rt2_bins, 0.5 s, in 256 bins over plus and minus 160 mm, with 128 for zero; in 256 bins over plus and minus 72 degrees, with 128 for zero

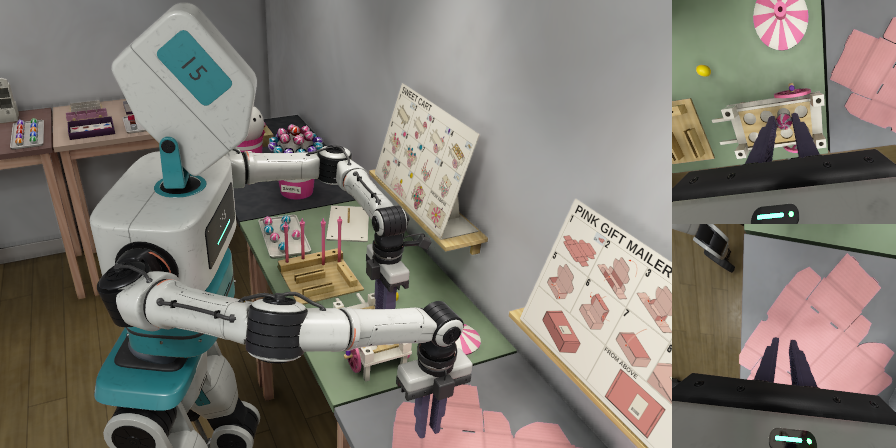R 583 -225 108, 0 0 -100, 89 45 0, 20. L 488 88 118, 0 0 -100, 45 -89 0, 29. Base. Camera 481 -1050 1054, -8 85 -52, 99 10 1

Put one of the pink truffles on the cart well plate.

0 128 128 128 128 128 128 215 128 129 106 128 128 128 199 128 128 128
